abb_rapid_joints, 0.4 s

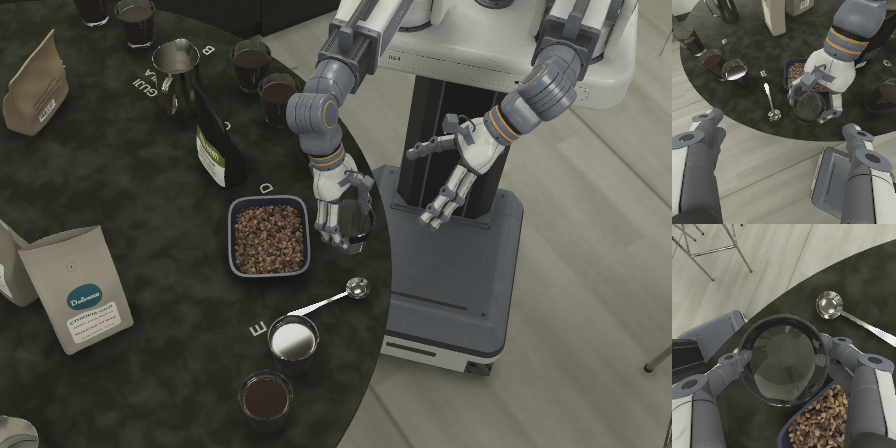R joints 9 91 46 21 -87 11, 543 -159 68, 13 35 -93, 94 -35 0, 70, tips 0 -46 145, 12 41 147, -12 41 146. L joints -9 106 33 34 -80 29, 555 -49 231, 31 -61 -73, -93 -34 -10, 126, tips 0 75 145, 12 -74 147, -12 -74 147. Torso joints 715. Camera 1418 -26 1297, -57 -11 -81, -24 97 4
T_ROB_R: MoveAbsJ [9.1,91.3,45.5,21.3,-86.7,11.0], vmax, fine, tool0;
T_ROB_R: g_MoveTo 70.2;
T_ROB_R: Set_thumb [0.0,-46.1,145.1];
T_ROB_R: Set_index [11.5,41.0,146.9];
T_ROB_R: Set_middle [-11.5,41.4,146.4];
T_ROB_L: MoveAbsJ [-9.3,106.2,32.9,34.1,-79.6,29.0], vmax, fine, tool0;
T_ROB_L: g_MoveTo 126.1;
T_ROB_L: Set_thumb [0.0,75.2,145.4];
T_ROB_L: Set_index [11.5,-74.1,146.5];
T_ROB_L: Set_middle [-11.5,-74.1,146.5];
Set_torso [715.0];

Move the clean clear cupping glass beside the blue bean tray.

T_ROB_R: MoveAbsJ [10.2,94.6,45.5,21.4,-90.3,11.2], vmax, fine, tool0;
T_ROB_R: g_MoveTo 92.0;
T_ROB_R: Set_thumb [0.0,-59.1,145.2];
T_ROB_R: Set_index [11.5,57.1,146.3];
T_ROB_R: Set_middle [-11.5,56.4,146.5];
